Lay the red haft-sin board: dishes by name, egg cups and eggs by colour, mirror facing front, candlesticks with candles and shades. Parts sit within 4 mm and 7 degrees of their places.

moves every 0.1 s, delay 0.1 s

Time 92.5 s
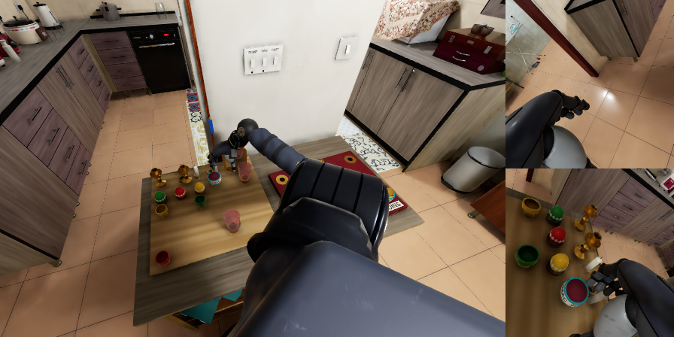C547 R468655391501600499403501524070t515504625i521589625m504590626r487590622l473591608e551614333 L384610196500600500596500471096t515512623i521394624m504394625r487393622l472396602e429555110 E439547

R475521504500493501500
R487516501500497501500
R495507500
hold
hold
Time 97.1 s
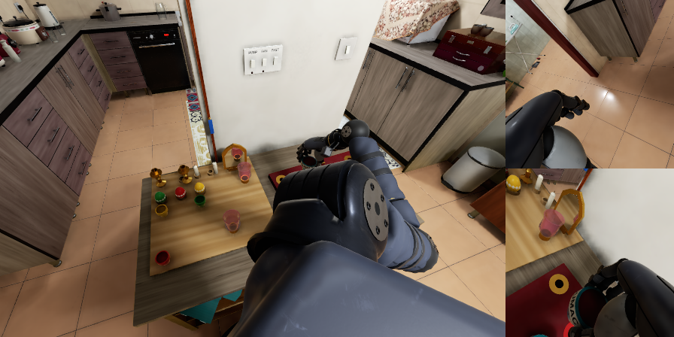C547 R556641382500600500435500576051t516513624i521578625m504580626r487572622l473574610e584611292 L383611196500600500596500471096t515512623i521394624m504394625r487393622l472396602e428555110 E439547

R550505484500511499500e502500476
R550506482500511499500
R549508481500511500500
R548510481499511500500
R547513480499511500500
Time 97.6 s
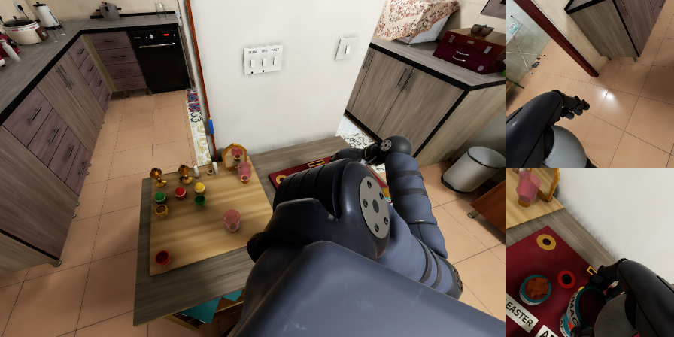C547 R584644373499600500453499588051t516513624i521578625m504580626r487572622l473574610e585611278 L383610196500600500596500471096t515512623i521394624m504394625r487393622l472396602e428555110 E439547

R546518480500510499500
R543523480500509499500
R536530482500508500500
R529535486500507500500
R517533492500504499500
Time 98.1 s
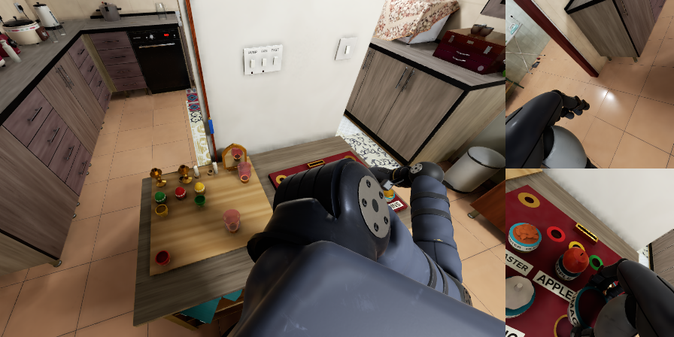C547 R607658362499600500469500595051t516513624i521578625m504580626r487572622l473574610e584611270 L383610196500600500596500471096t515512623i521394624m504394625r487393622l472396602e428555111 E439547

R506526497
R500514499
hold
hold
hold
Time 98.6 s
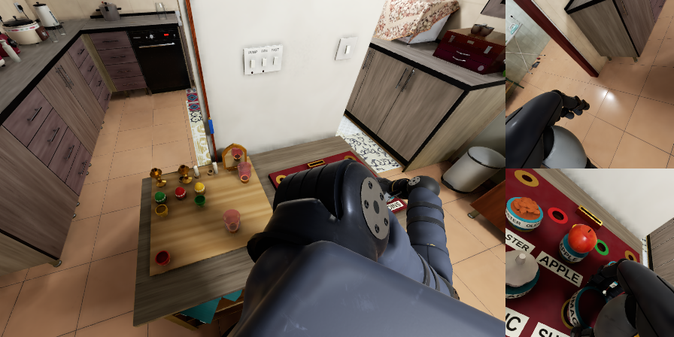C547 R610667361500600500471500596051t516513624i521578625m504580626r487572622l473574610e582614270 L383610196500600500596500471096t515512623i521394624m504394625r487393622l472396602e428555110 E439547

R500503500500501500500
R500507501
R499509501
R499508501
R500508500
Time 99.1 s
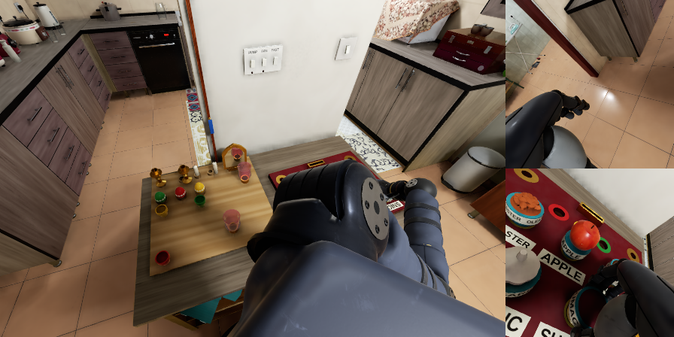C547 R610670361500600500472500596051t516513624i521578625m504580626r487572622l473574610e581614271 L383610196500600500596500471096t515512623i521394624m504394625r487393622l472396602e428555110 E439547

R500507500
R500504500
hold
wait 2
Rt500509499i500495499m500496499
Rt500501500i500499500m500499500
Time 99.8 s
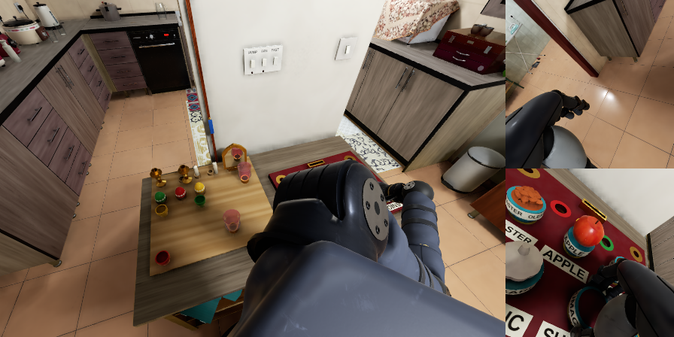C547 R610673361500600500472500596051t516513624i521578625m504580626r487572622l473574610e580615271 L383610196500600500596500471096t515512623i521394624m504394625r487393622l472396602e428555110 E439547

Rt500498500i500502500m500502500r500502500l500502500
Rt500498500i500503500m500503500r500503500l500503500
Rt500497500i500504500m500504500r500505500l500505500
Rt500493500i500508500m500507500r500512500l500511500
Rt500494500r500513500l500510500
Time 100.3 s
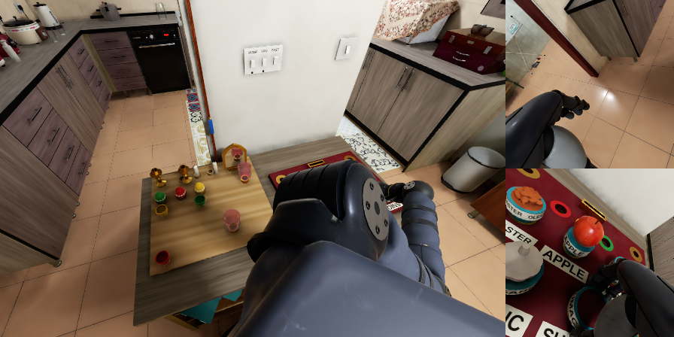C547 R610673361500600500472500596059t516509624i522582625m504584626r487576622l473579610e580615271 L383610196500600500596500471096t515512623i521394624m504394625r487393622l472396602e428555111 E439547

Rt500497500l500507500
Rr500505500
Rl500503499
R500494500
R500483500
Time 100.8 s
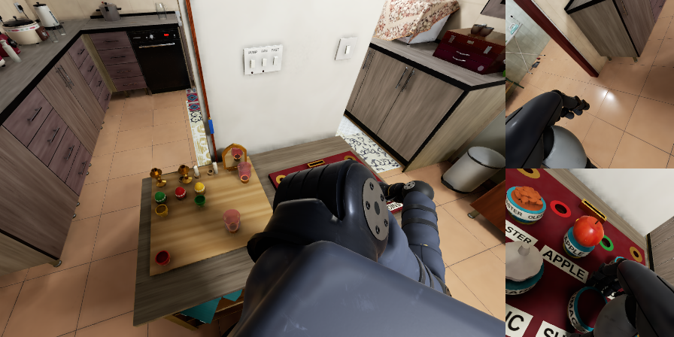C547 R610672361500600500472500596068t515505624i522588625m504588626r487589622l473588610e580615271 L383610196500600500596500471096t515512623i521394624m504394625r487393622l472396602e428555110 E439547

R500476500
R500475499e504495496
R500481499
R500492500
hold
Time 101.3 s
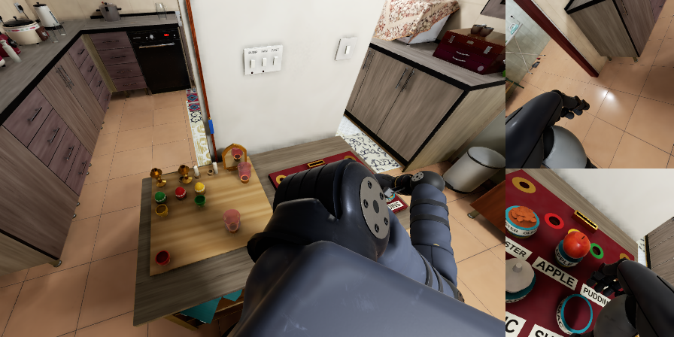C547 R610661361500600500472500596068t515505624i522588625m504588626r487589622l473589609e582613269 L383611196500600500596500471096t515512623i521394624m504394625r487393622l472396602e428555111 E439547

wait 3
Rt500498501i500503501m501501500r500499500
Rt500493501i501508501m501506500r500483496l500494501
Rt500487499i501510500m502512500r501460479l504468497
Rt500486498i502513498m502515500r503454455l507451476
Rm502512499r503471452l505460454
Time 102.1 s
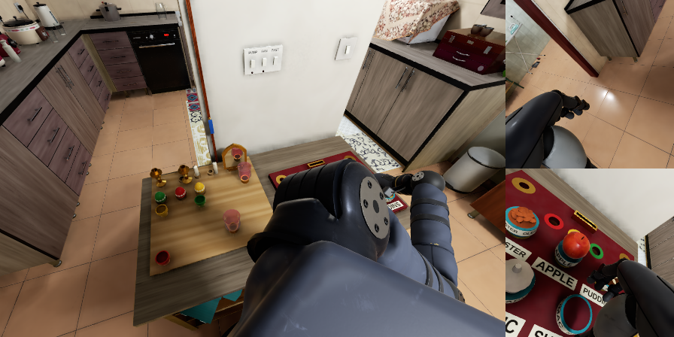C547 R610662361500600500472500596082t515498625i522596626m505594626r487569616l474578612e582613269 L383611196500600500596500471096t515512623i521394624m504394625r487393622l472396602e428555110 E439547

Rr502491467l502483457
Ri500502500
Rt500499500i500501500m500501500r500500495l500502492
Rr500500498l500501496
Rl500501497
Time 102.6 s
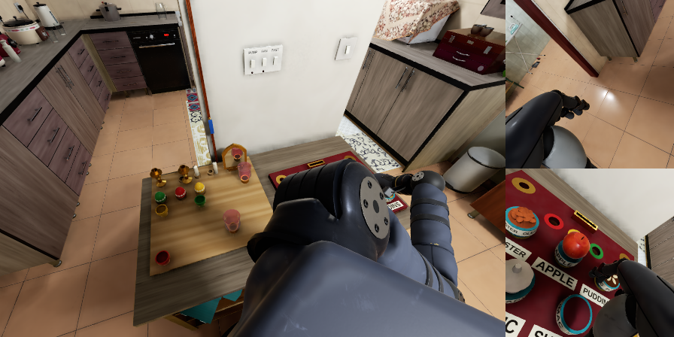C547 R610662361500600500472500596096t515488623i524606624m507606625r490540567l479538563e582613269 L383611196500600500596500471096t515512623i521394624m504394625r487393622l472396602e428555111 E439547

R499498500t500504501i500496501m500495500
R496489501500499500500t500512501i500488501m500488500
R491480503500497500500t500513501i500488501m500488500
R477477507500495500500t500512501i500488500m500488500
R462479511500492500500i500489500m500488500
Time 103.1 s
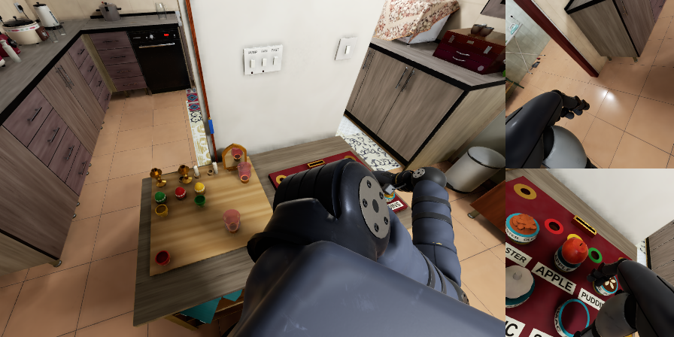C547 R608657362500600500470500595085t515496624i524595626m507596625r490540566l478539560e583611269 L383610196500600500596500471096t515512623i521394624m504394625r487393622l472396602e428555110 E439547

R453485512500490500500i500490500m500489500
R450492512500489500500t500502498i500496500m500495500
R450497512500489501500t500507499i500497500m500497500
R450500511500489501500t500501500m500498500l501500499
R449502510500489500500t500506500i500494499m500494499r500500498l501500498e493510513
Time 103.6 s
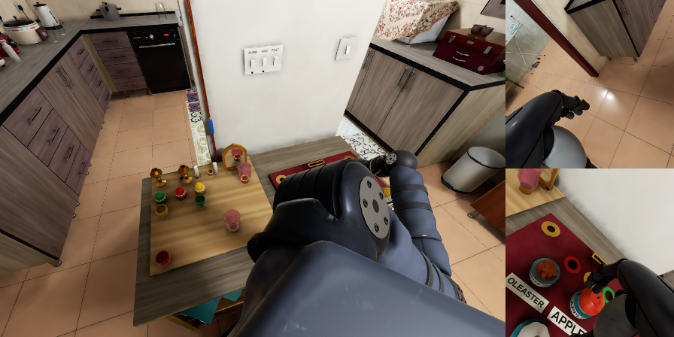C547 R583650368500600500453500588063t515506625i523584626m506584625r490540566l478539560e583613271 L384611196500600500596500471096t515512623i521394624m504394625r487393622l472396602e429555111 E439547

R449503509500489500500t499500500i500500499m500499500r499500500l500500499e492510514
R448503508500488501500t500507500i500498500m500498500r500500499e492509515
R448503507500488501500t500502500i500503501m500502501r500500501l500500501
R449503505500489500500
R449503504500489500500m500502500
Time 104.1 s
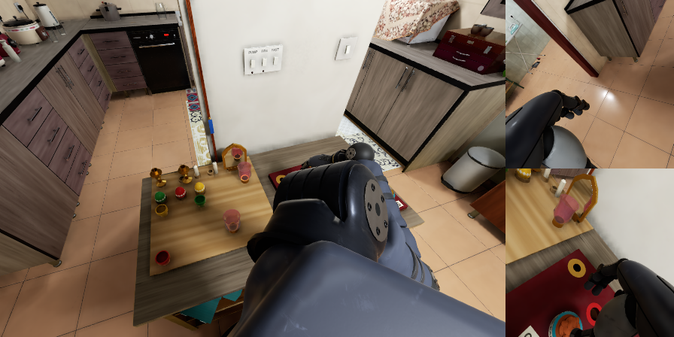C547 R554651372500600500435500576054t515512625i523581625m506580625r490540565l478539559e579617279 L384610196500600500596500471096t515512623i521394624m504394625r487393622l472396602e429555110 E439547

R449504503500489500500
R449503503500489501500
R448503502500489501500
R448503501500489500500e484509521
R448503499500489500500
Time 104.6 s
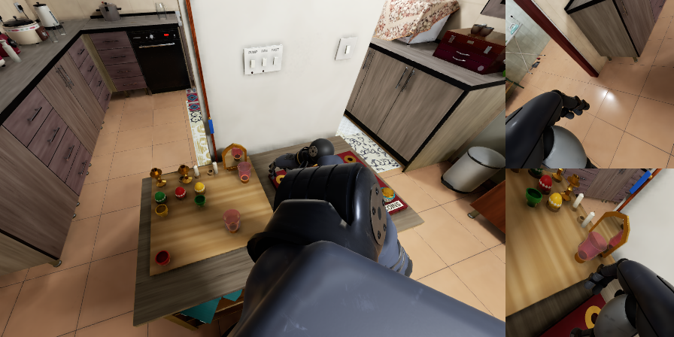C547 R526653374500600500420500560056t515512625i523583626m506582625r490540566l479539560e574621290 L383610196500600500596500471096t515512623i521394624m504394625r487393622l472396602e428555111 E439547

R448503498500489501500
R449504497500489501500
R449503497500489500500
R449503496500489500500
R449503495500489501500
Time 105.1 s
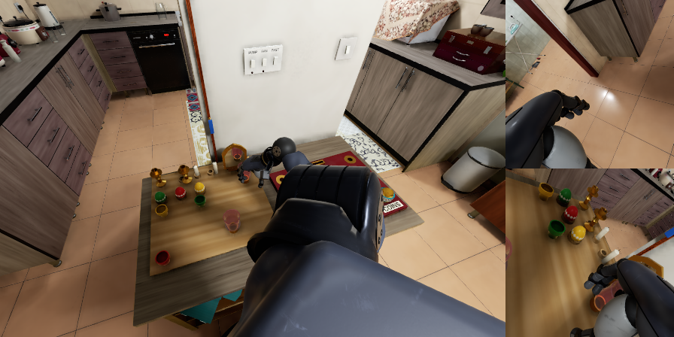C547 R497655373501600500409501542056t515512625i523583626m506582625r490540566l479539560e564625303 L383610196500600500596500471096t515512623i521394624m504394625r487393622l472396602e428555111 E439547

R449504493500489501500e472506520
R449505492500489501500e470506518
R449506491500489501500e469505517
R450508491500489500500e468504515
R452512490501489500500
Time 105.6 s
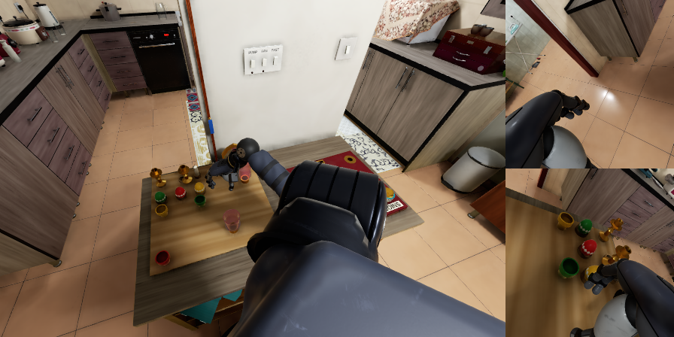C547 R468658369500600499402500521056t515512625i523583626m506582625r490540566l479539560e548627315 L384610196500600500596500471096t515512623i521394624m504394625r487393622l472396602e428555111 E439547

R456515490500490501500
R469517492500494501500
R484517495500497501500
R494511498
hold
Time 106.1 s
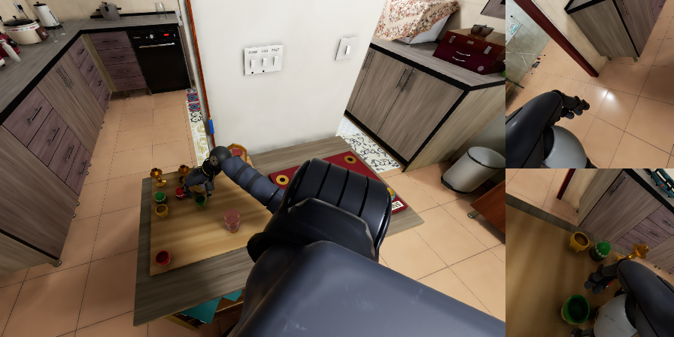C547 R449666365500600500400500506056t515512625i523583626m506582625r490540566l479539560e535629318 L384611196500600500596500471096t515512623i521394624m504394625r487393622l472396602e429555110 E439547

hold
hold
R500506500
R500513500
R501515500
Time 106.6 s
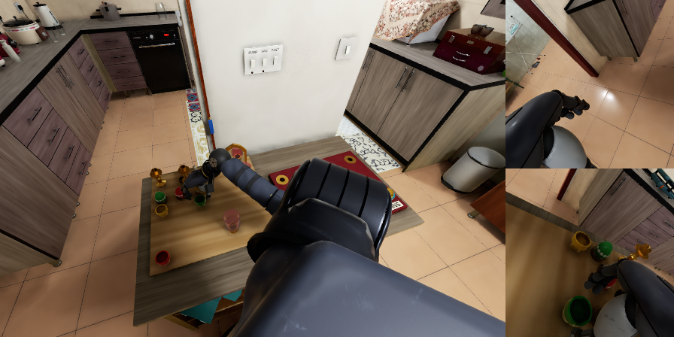C547 R448668365500600500400500506056t515512625i523583626m506582625r490540566l479539560e534629318 L384611196500600500596500471096t515512623i521394624m504394625r487393622l472396602e429555111 E439547

R501513500
R501508500
R500502500
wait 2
Rt500508500i500492500m500492500
Rt500511500i500489500m500488500
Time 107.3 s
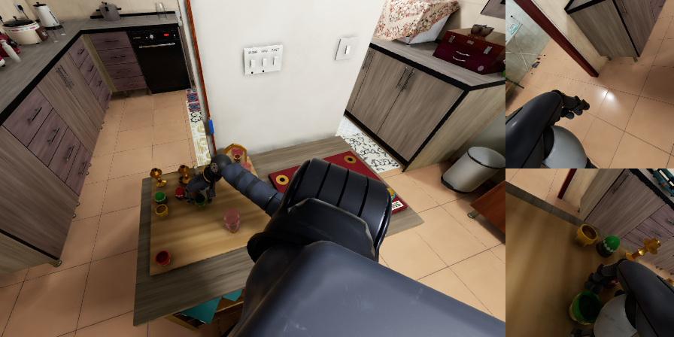C547 R448674365500600500400500506056t515512625i523583626m506582625r490540566l479539560e534630317 L384610196500600500596500471096t515512623i521394624m504394625r487393622l472396602e428555111 E439547

Rt500512500i500488500m500488500
Rt500502499i500498499m500499499
Rt500507498i500497499m500498499r500500498l500500499
Rt501514497i499495498m500495498r500500497l501500497
Rt501516496i499492498m499493498
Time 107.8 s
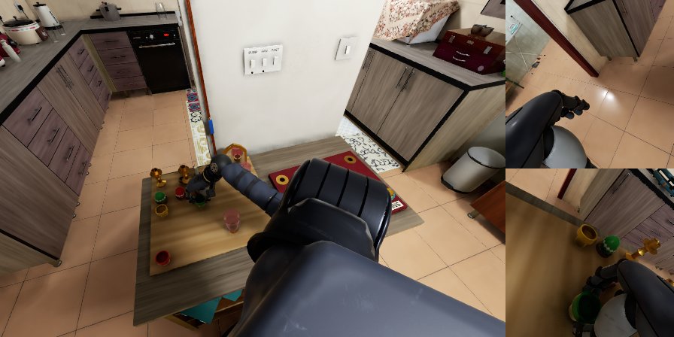C547 R448674365500600500400500506039t515520624i524573625m507574625r490540566l479539560e534630317 L384610196500600500596500471096t515512623i521394624m504394625r487393622l472396602e428555111 E439547

Rt501509499i499495499m500495499r500500497l501501497
R500493500t501510498i500493499m500494498r500500497l501500497
R501482500
R510473503500502500500i500494499m500494499r500500497l500500498
R525469507500506499500e518497501
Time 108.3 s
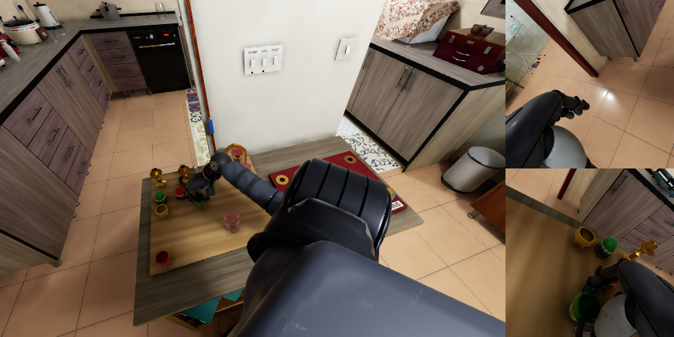C547 R448670365500600500400500506036t515521624i524572625m507573625r490540561l479539555e534629318 L384610196500600500596500471096t515512623i521394624m504394625r487393622l472396602e429555110 E439547

R538471510500509500500t501512498i499494499r500501497l500500498e526497496
R547477513500510500500t501514497i499493499m499493498l500501498e531495493
R551484514500511500500t501516497i499492499m499492498
R551489514500512500500r499501499l500501499
R551492514500512499500t502516497r499501499l500501499
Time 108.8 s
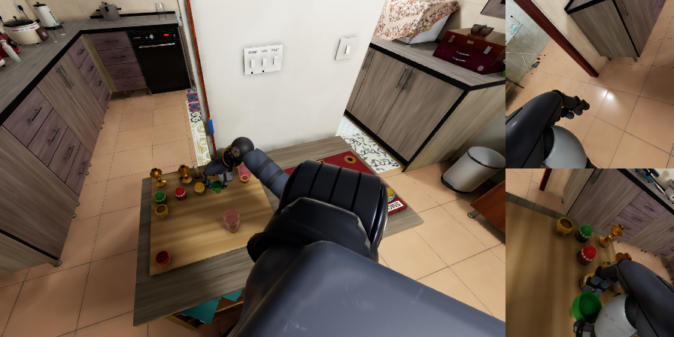C547 R469656371499600500403499523036t515521624i524572625m506573625r490541558l479540552e549627315 L383610196500600500596500471096t515512623i521394624m504394625r487393622l472396602e428555110 E439547

R551494514500512499500
R552496515500512499500
R552496515500512500500r500502499
R552497515500512500500e516497484
R552498514500512500500
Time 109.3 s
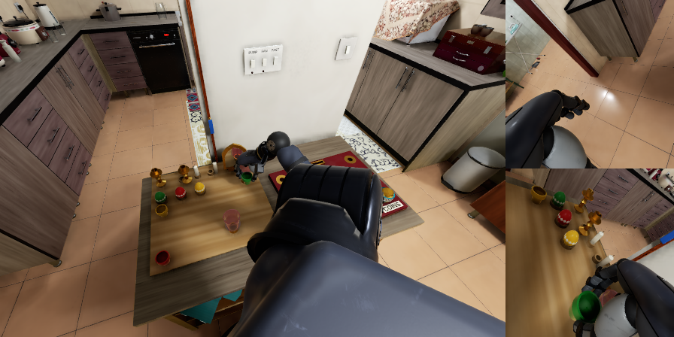C547 R498653379500600500411499545036t515522624i524572626m506573625r490542556l478541551e563624307 L383610196500600500596500471096t515512623i521394624m504394625r487393622l472396602e428555110 E439547

R552498514499513499500
R552499515500513499500
R553500515500512499500
R553501514500512500500
R552501514500512500500
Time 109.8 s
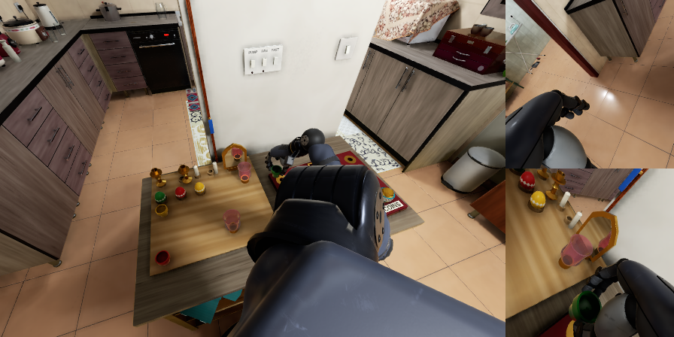C547 R527652387500600500424500565036t516522624i524572626m506572625r490543556l478541551e571621300 L384610196500600500596500471096t515512623i521394624m504394625r487393622l472396602e428555111 E439547

R552502515500512499500
R552503515500512499500
R552504514500513500500
R552505514500513499500
R552506515500512499500
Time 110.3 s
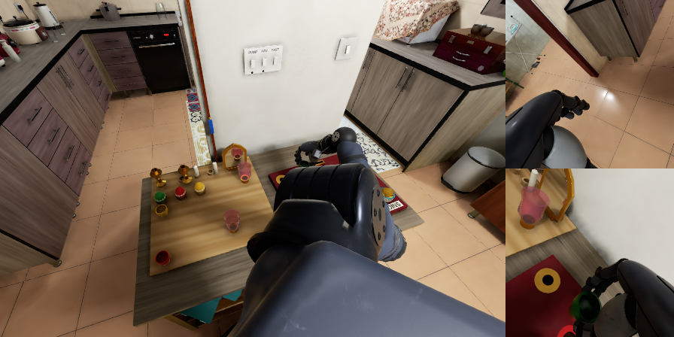C547 R557654395499600500442500581036t516522624i524572626m506573625r490543556l478541551e576617299 L383610196500600500596500471096t515512623i521394624m504394625r487393622l472396602e429555110 E439547

R552507515501512499500
R551509514501512499500
R550513514500512500500
R548516514500511500500
R539519511500509499500
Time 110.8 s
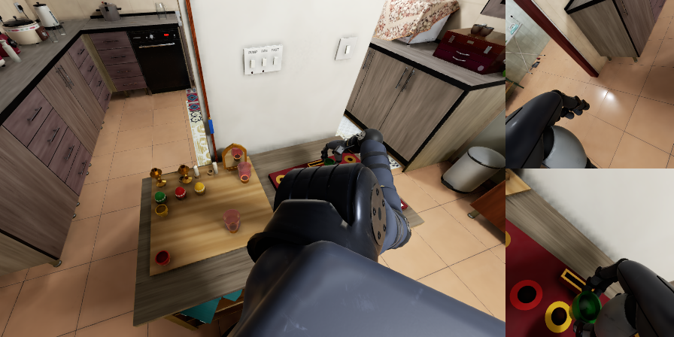C547 R585659403499600500462500592036t516522624i524572626m506573625r490543556l478541551e578613306 L383610196500600500596500471096t515512623i521394624m504394625r487393622l472396602e428555111 E439547

R524521507500506499500t500516497m500492497
R511516503501503499500
R504507501
hold
hold
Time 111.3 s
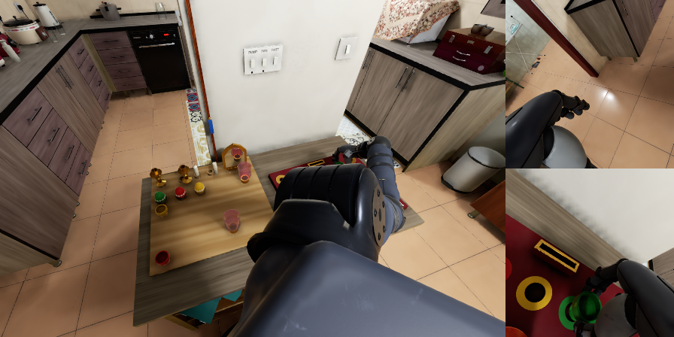C547 R598667406500600500471500596036t515521624i524572626m506572625r490543556l478541551e577610312 L383610196500600500596500471096t515512623i521394624m504394625r487393622l472396602e428555110 E439547

hold
R499503500
R498507500
R498509500
R499508500
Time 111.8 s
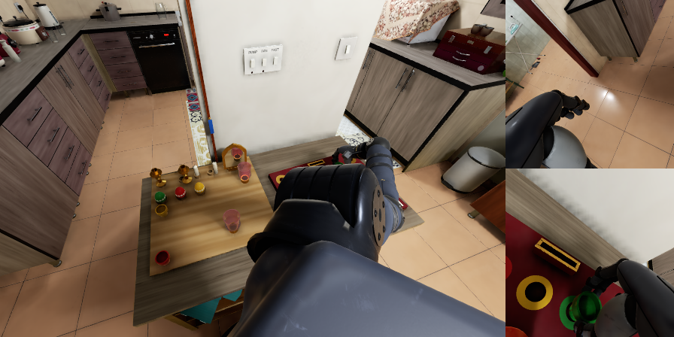C547 R597669406500600500471500596036t515521624i524572626m506572625r490543556l478541551e577611312 L383610196500600500596500471096t515512623i521394624m504394625r487393622l472396602e428555110 E439547

R500508500
R500507500
R500504500
hold
Rt502516496i498492498m500492498
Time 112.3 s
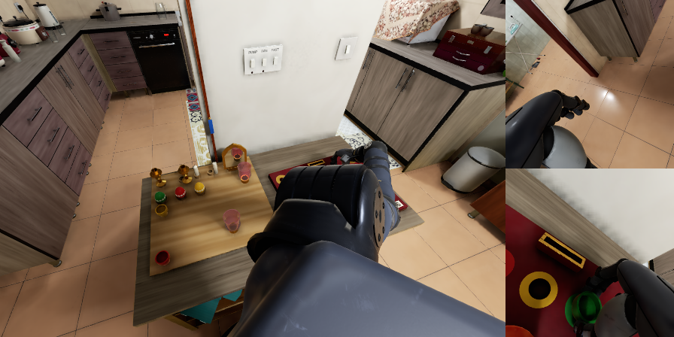C547 R597673406500600500471500596036t514521624i524572626m506572625r490543556l478541551e575611313 L383610196500600500596500471096t515512623i521394624m504394625r487393622l472396602e428555110 E439547

hold
Rt502512498i499494499m500494499
Rt500504500i500498500m500498500
Rt500499500i501501500m500501500
Rt500498500i501502500m500502500
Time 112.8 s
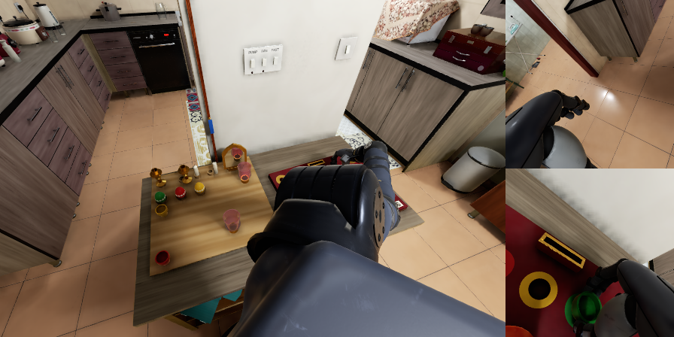C547 R597673406500600500471500596037t515521624i523572626m506572625r490543556l478541551e575611313 L383610196500600500596500471096t515512623i521394624m504394625r487393622l472396602e428555110 E439547

R500501500t500497500i500503500m500504500
Rt500496500i500504500m500504500
Rt500492500i500509500m500508500r500498503l500499502
Rt500494500i500507500m500506500r500499503l500498505
Rr500498507l500499504
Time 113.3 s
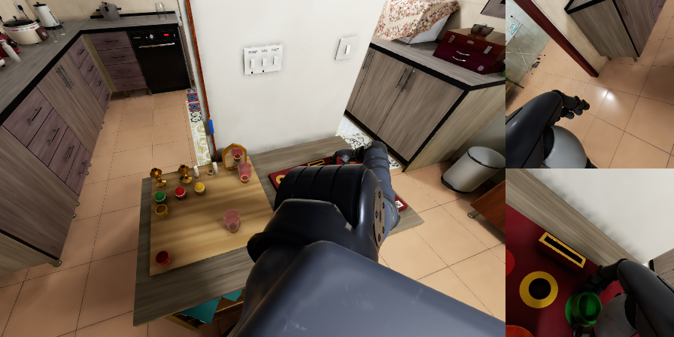C547 R597673406500600500471500596048t515515625i524578626m506578625r490543557l478541552e575611313 L383610196500600500596500471096t515512623i521394624m504394625r487393622l472396602e428555110 E439547

Rr500500504
R499498500r500500503l501500502
R494490498500499500500r500500502
R487482496500497500500r500500502
R474477492500494500500r500500502l500500502
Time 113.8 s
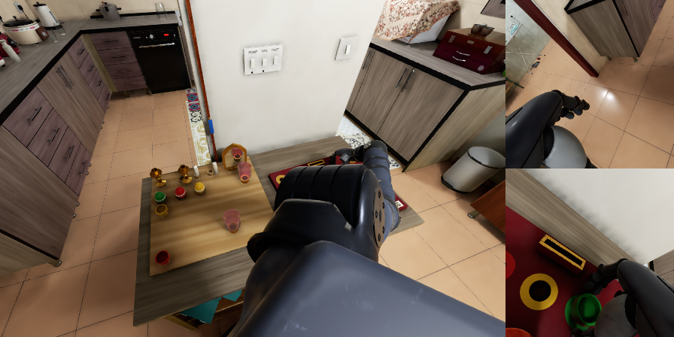C547 R596671406500600500471500596056t515511625i524582626m506582625r490541563l478540557e576612312 L383610196500600500596500471096t515512623i521394624m504394625r487393622l472396602e428555110 E439547

R461476489500490500500r500500502
R455479486499489500500l500500502
R453483485499488500500r500499501e496509485
R452486485500488501500
R451488484500488501500
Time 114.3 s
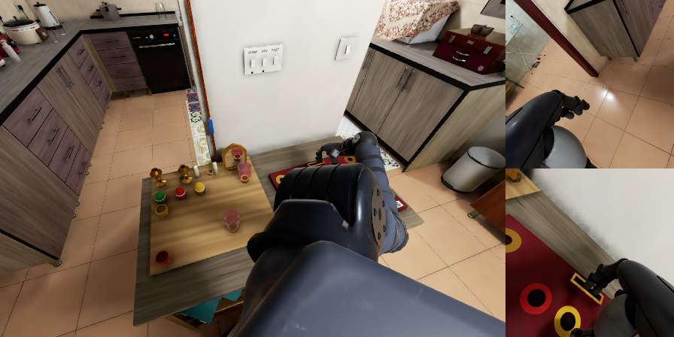C547 R576659400501600500454500589056t515511625i524582626m506582625r490541566l478540559e576616302 L383610196500600500596500471096t515512623i521394624m504394625r487393622l472396602e428555111 E439547

R451489483499487501500
R451490482499487501500
R452490481500488501500
R452491480500488500500
R452492480499487500500
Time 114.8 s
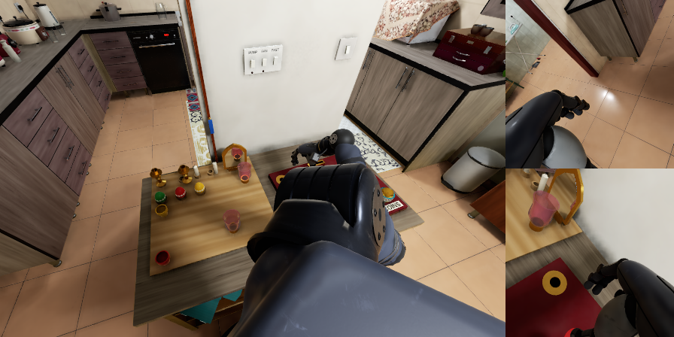C547 R549653390500600500435500576056t515511625i524582626m506582625r490540566l478540559e574619297 L383610196500600500596500471096t515512623i521394624m504394625r487393622l472396602e428555111 E439547

R452493479499487501500
R453493478500487501500
R454494477500487501500
R454495477500487501500
R454496476499487500500e490506505
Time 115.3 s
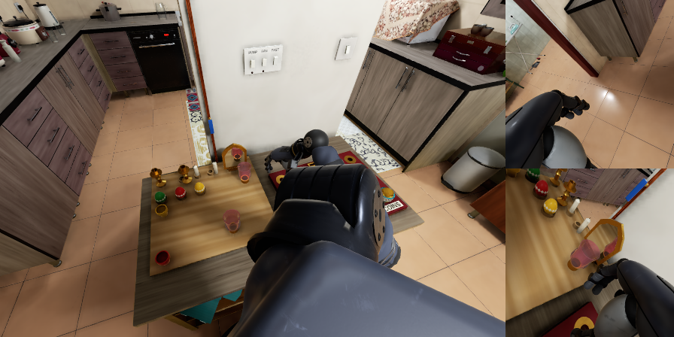C547 R522649378500600500418500557056t515511625i524582626m506582625r490540566l478540559e572621296 L383610196500600500596500471096t515512623i521394624m504394625r487393622l472396602e428555110 E439547

R454497475499487500500
R454498474500488501500
R455499473500488501500
R456499473500487500500
R456500472500487500500
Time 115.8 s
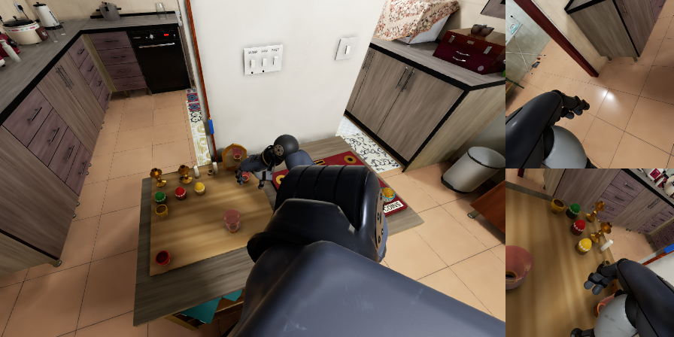C547 R496648364500600500407500536056t515511625i524582626m506582625r490540566l478540559e566624299 L384611196500600500596500471096t515512623i521394624m504394625r487393622l472396602e428555110 E439547

R456501471500487501500
R457502471500487501500e480508509
R458503470499488500500e477509509
R458504469499488500500e476508508
R458505468500487501500e475508507
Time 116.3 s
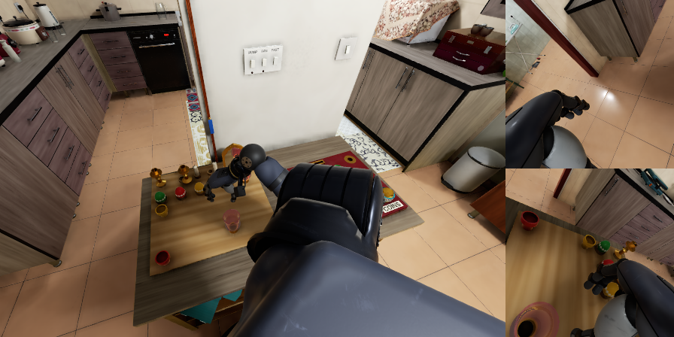C547 R472648348501600500401501512056t515511625i524582626m506582625r490540566l478540559e557628305 L384610196500600500596500471096t515512623i521394624m504394625r487393622l472396602e428555110 E439547

R459506468500487501500e474508506
R460506467500488501500e472508505
R461507467500488500500e471507502
R462509466500488500500e469507500
R462512466499488501500e470506497
